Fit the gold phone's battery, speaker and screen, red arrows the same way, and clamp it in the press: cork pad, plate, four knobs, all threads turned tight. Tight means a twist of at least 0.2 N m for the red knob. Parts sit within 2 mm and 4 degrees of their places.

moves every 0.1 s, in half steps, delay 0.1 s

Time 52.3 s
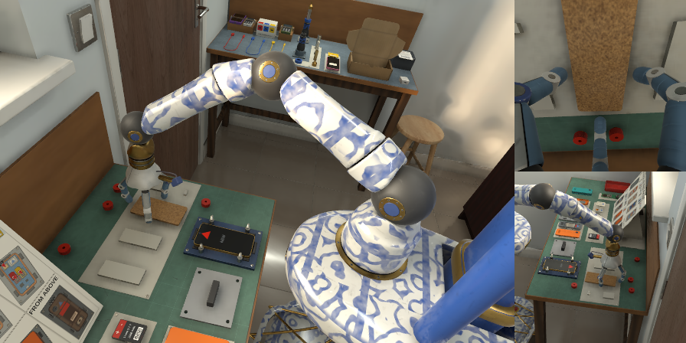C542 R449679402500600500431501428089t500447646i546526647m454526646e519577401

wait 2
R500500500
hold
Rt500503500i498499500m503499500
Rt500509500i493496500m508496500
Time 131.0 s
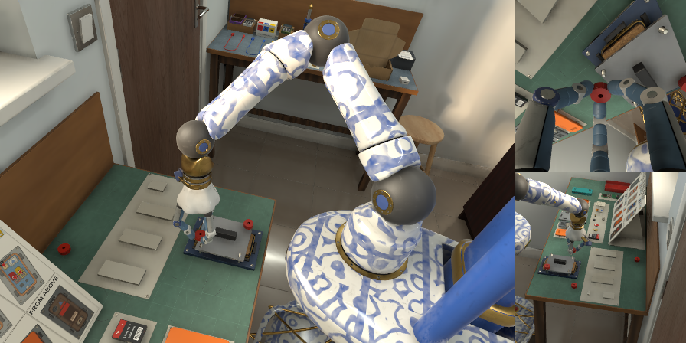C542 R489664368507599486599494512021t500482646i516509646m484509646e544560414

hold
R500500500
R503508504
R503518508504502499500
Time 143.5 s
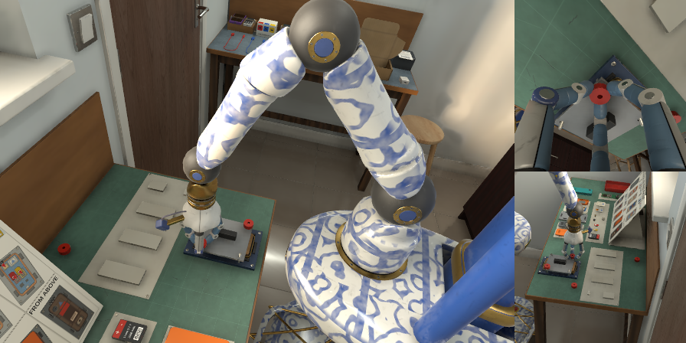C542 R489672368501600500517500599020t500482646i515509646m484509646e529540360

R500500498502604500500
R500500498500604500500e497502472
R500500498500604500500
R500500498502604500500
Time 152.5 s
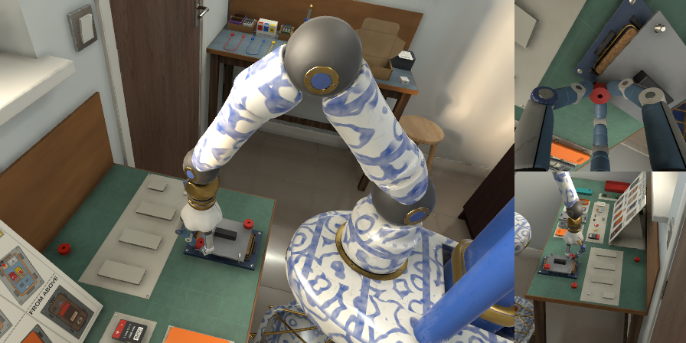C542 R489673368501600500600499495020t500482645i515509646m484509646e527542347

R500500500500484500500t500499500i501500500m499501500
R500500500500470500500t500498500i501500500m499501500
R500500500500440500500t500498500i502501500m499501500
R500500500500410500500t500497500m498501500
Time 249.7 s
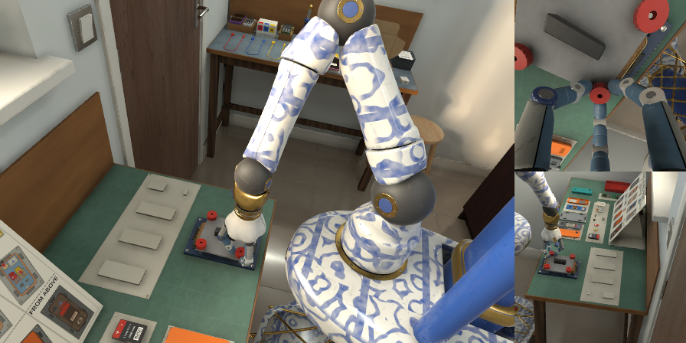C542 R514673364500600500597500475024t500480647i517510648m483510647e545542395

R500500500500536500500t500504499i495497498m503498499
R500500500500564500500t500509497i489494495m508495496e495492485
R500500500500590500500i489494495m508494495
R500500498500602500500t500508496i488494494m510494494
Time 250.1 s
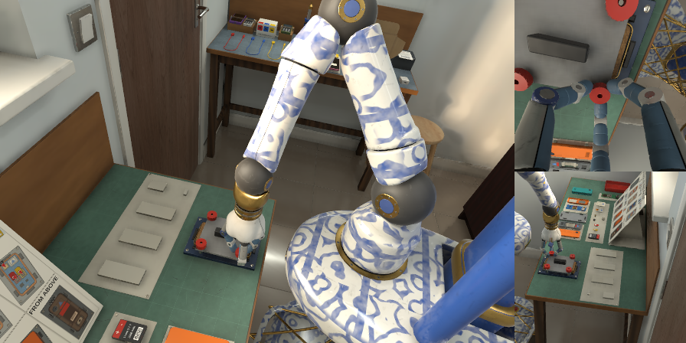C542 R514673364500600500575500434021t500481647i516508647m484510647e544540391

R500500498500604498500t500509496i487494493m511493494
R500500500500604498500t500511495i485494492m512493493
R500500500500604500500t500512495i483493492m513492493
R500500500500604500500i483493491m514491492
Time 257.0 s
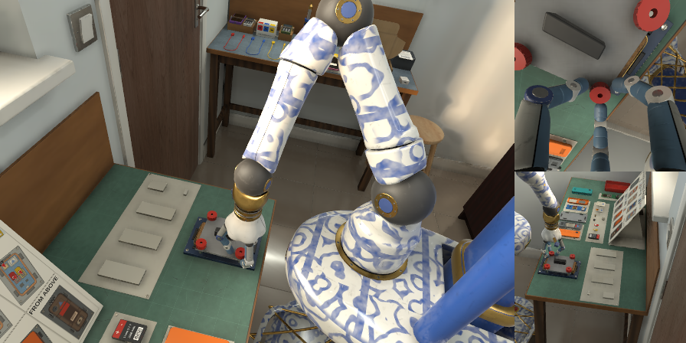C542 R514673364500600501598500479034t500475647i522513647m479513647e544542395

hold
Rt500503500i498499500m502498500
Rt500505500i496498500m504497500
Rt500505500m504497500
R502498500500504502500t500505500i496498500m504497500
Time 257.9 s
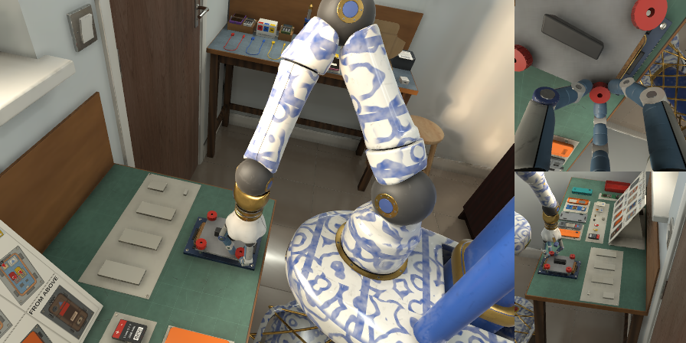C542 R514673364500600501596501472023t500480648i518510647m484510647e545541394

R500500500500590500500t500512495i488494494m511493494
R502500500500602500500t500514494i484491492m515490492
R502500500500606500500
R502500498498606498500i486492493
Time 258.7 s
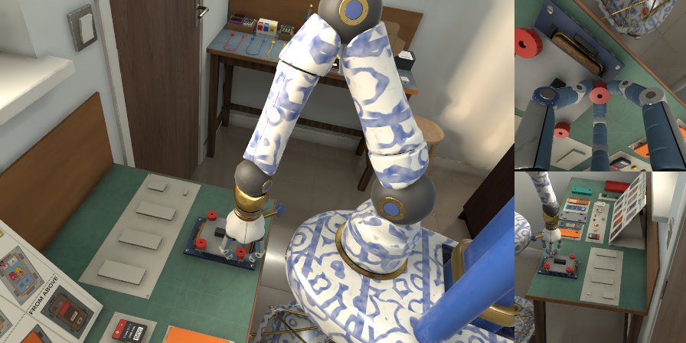C542 R514673364500600501488501401020t500481647i515509646m485508646e542536381

R502500500500604498500
R502500498500606500500
R502500498500606500500
R502500498498604500500
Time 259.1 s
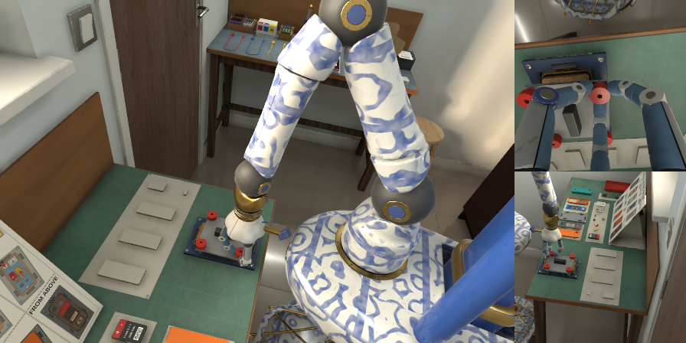C542 R514673364500600501415500447020t500481647i515509646m484509646e540534371

R502500498498604500500
R502500498500604500500
R500500498500604498500
R500500498498604500500e497500484
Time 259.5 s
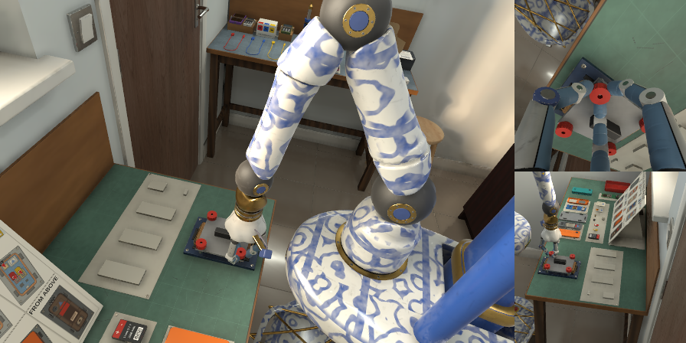C542 R514673364500600501403500523020t500482647i515510646m484509646e539533365

R500500498498604500500
R500500498500604500500
R500500498500606500500
R500500498500604500500
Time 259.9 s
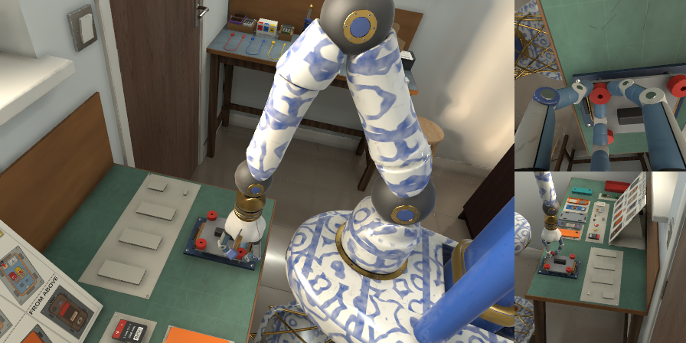C542 R514673363500600501448499586020t500482647i515510646m484509646e539533361

R500500498500604500500
R500500498500604502500
R500500498500604502500i487490493m515490492
R500500498498604500500
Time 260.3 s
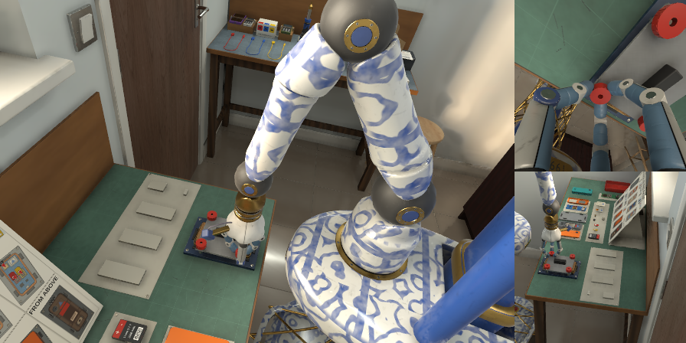C542 R514673363500600501525499597020t500482646i516510646m485509646e538533355

R500502500498604500500
R500502500500604500500
R500500498500604500500e496502476
R500500500500604502500
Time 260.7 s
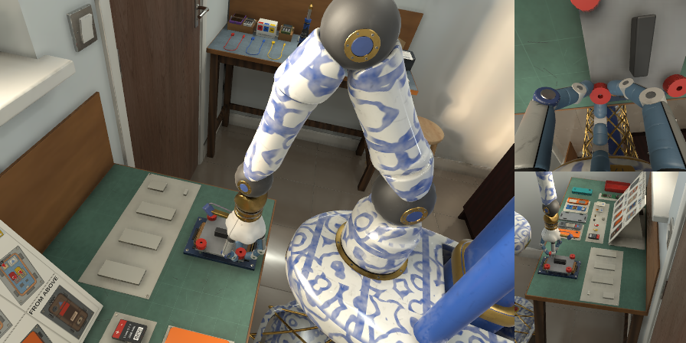C542 R514673363500600500586500550020t500482646i516510646m485509646e537534350

R500502500500598502500
R500500500500560500500
R500500500500520500500
hold
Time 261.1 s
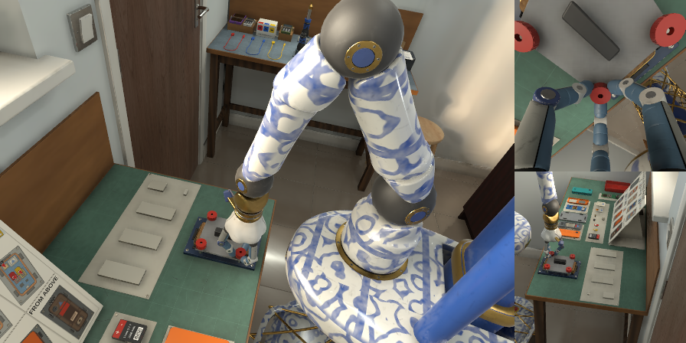C542 R514673363500600500600500496020t500482647i516509646m485509646e537534347

hold
Rt500506497i493495496m507495496
R500502500500494500500t500501500i499500500m501500500
R500500500500484498500t500499500i501500500m499500500
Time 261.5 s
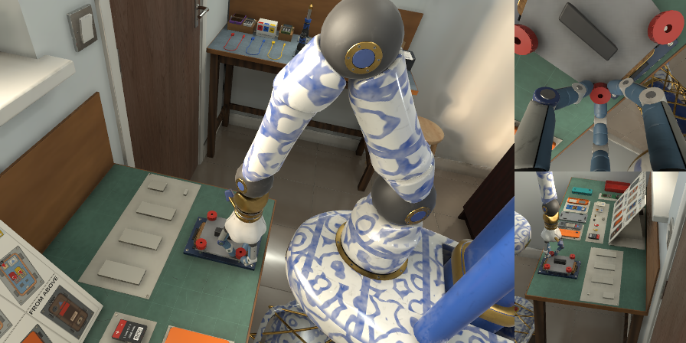C542 R514673363499600501600501498021t500481647i517510647m485509646e537534347

R500500502500472498500t500499500i501501500m499501500
R500500500500442500500t500498500i502501500m498501500
R500500500500414500500t500497500i502501500m498502500
R500500502500402500500t500495500i504502500m495503500
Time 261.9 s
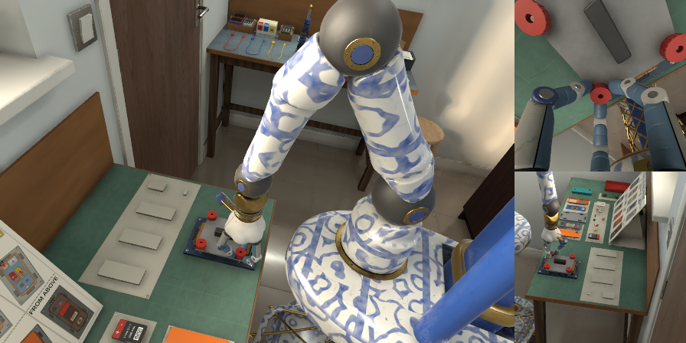C542 R514673363500600500595500530025t500479647i518511647m483510647e537534349

R500500500500398500500m496502500
R500498500500398500500
R498498500500400500500
R498500500500400498500
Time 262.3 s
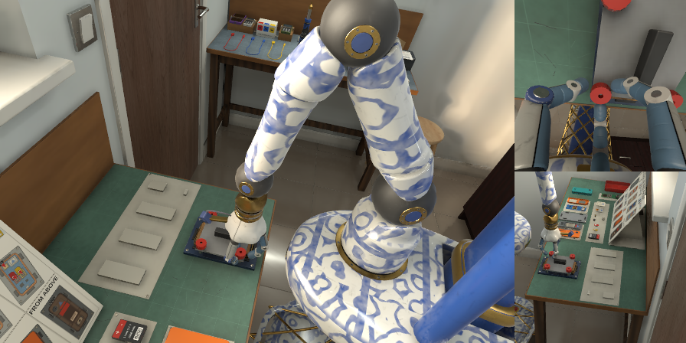C542 R514673363500600501539500592033t500475647i521513647m479512647e538533355

R500500500500400498500
R500500500500400500500
R500500500500400500500
R500500500500400500500
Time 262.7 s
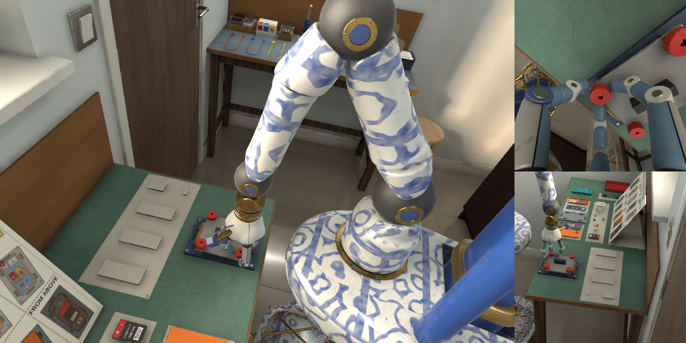C542 R514673363500600501465499594034t500475647i522513647m479512647e538533360

R500500500500400500500e505500532
R502500500500400500500
R502500500500400500500
R500498500500400500500
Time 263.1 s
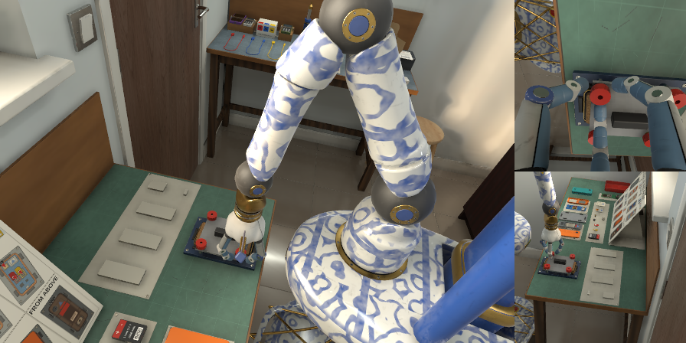C542 R514673363500600501414499551034t500475647i522513647m479512647e539533364

R500498500500400500500
R500500500500400500500
R500502500500398498500
R500500500500398500500
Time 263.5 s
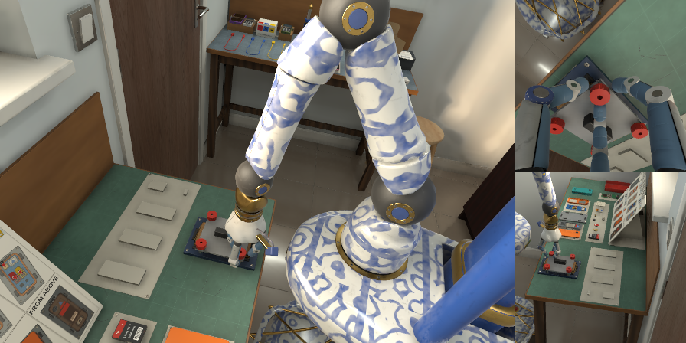C542 R514673363500600500405500468034t500475647i522513647m479512647e540534371

R500500502500406500500
R500500500500442500500
hold
hold
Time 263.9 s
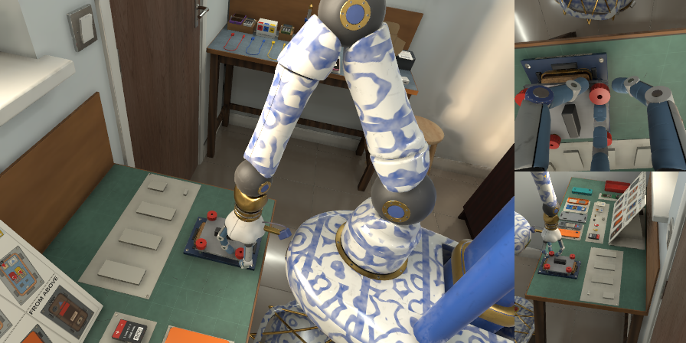C542 R514673364500600500429500429034t500475647i522513647m479512647e541535375

Rt500504500i498498500m503499500
Rt500506500i496497500m504498500
R498500500500504500500t500506500m505497500
R498500500500510500500t500506500i495498500m504497500
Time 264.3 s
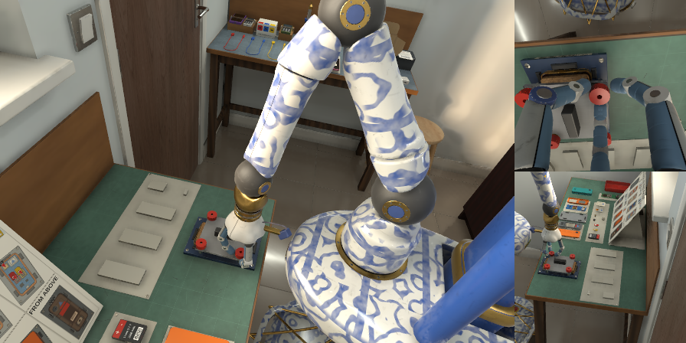C542 R514673364500600500429500430027t500479647i519511647m481511647e541535375

R498500500500522500500t500501499i495498500m505497500
R500498500500536500500i495498500m505497500
R500500500500556500500t500504498i498499499m502499499
R500500500500574500500t500510496i492495495m508495495
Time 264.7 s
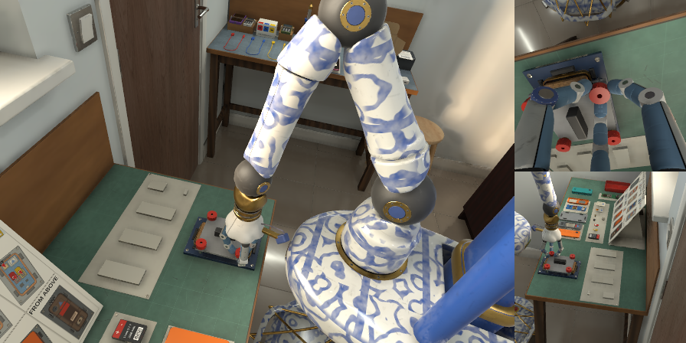C542 R514673364500600501412500453022t500480647i516509647m485510648e540534373

R500500500500582500500t500516494i485492491m514490491
R500500500500584500500t500518492i481489488m518487488
R498498500500584500500i481490489
R498498500500582500500
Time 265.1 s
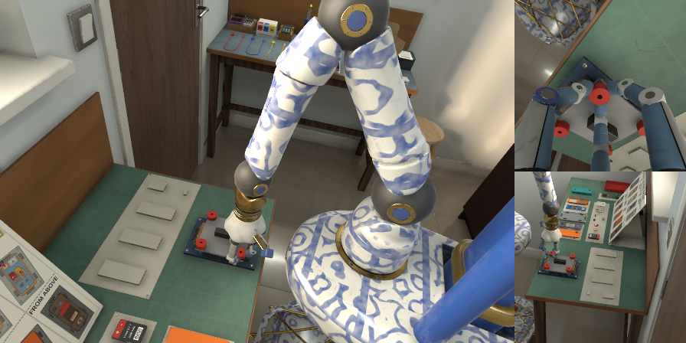C542 R514673364500600501401500514019t500482647i515509646m485510646e539534367

R498498500500582500500
R498498500500582500500
R500498500500574500500
R500498500500562502500
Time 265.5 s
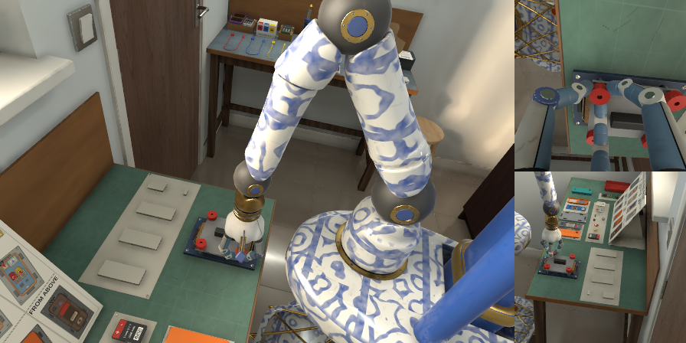C542 R514673364501600500426500568019t500482647i515509646m485509646e538534363

R498498500500546502500
R498498500500534500500
R498498500500530500500
R498498500500528500500
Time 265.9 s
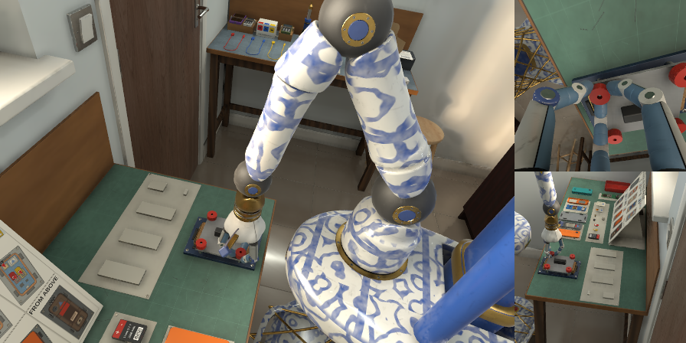C542 R514673363500600500450500587019t500482647i515509646m485509646e538533361

R500498500500528500500
R500498500500528500500m518486489
R498498500500528502500
R498498498500528502500
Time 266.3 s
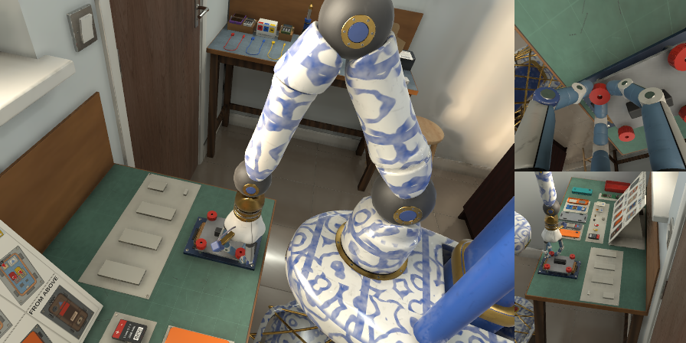C542 R514673363500600500470500595019t500482647i515508646m485510647e538533360

R498498498500528500500
R498498500500530500500
R498498500500530500500t500516493m517485488
R498498500500530500500
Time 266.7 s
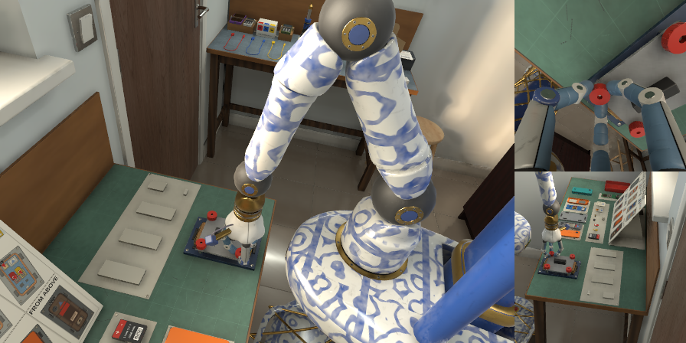C542 R514673363500600500492500600019t500482647i515508646m485510647e538533358

R498498500500530500500
R498498498500526502500
R498498498500516502500
Ri481492490m516483488
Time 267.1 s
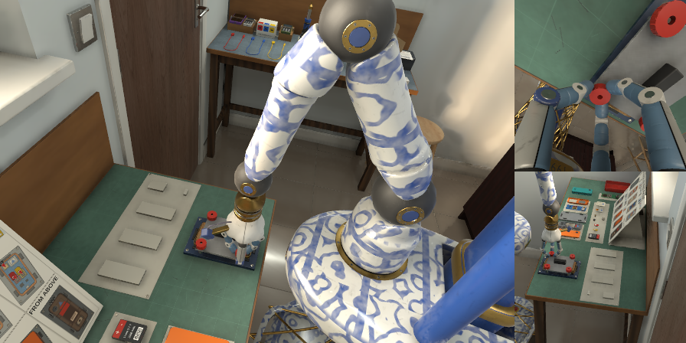C542 R514673363500600500509500600019t500482647i516508646m486511646e538533357

hold
Ri480493489m515481487
R498498500500502500500
R500500500500508500500
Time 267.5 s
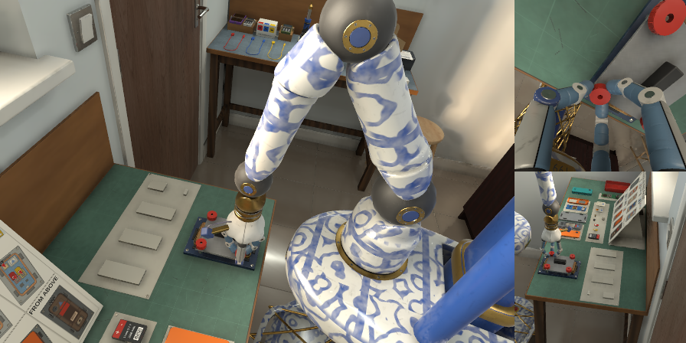C542 R514673363500600500511500599019t500482647i516508646m486510646e538533357

R502500498500514500500
R502498498500518500500e502500500
R502498498500522500500
R502498498500524500500
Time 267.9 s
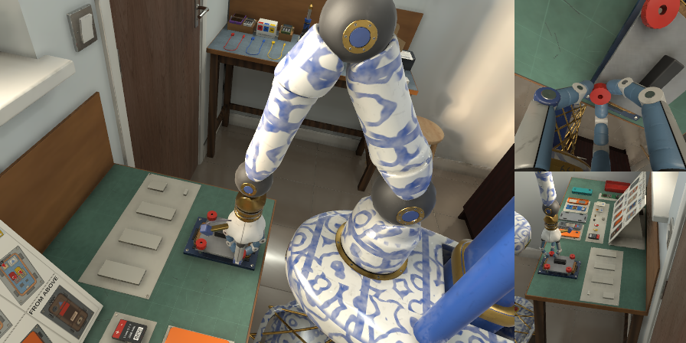C542 R514673363500600500524500597019t500482647i516508646m486510646e538533357

R500498498500526500500i479494489
R500498498500526500500m514481488
R502500498500526500500
R502500498500526500500i478495489m514478488
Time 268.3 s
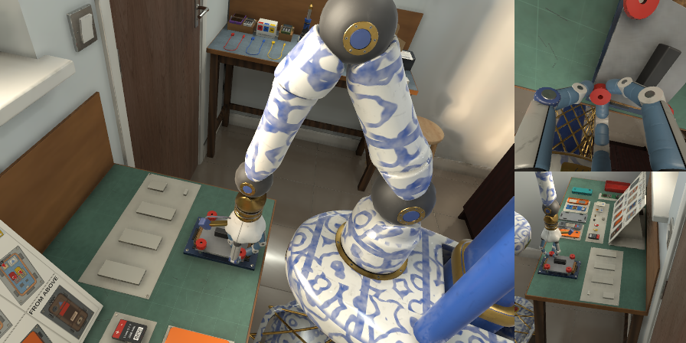C542 R514673363499600500542500591020t500483647i516507646m486512646e538533356

R502498498500526498500
R502498498500526498500i478497489
R502500500500526500500t500514493i477497488m517484488
R502500500500526500500m519486488
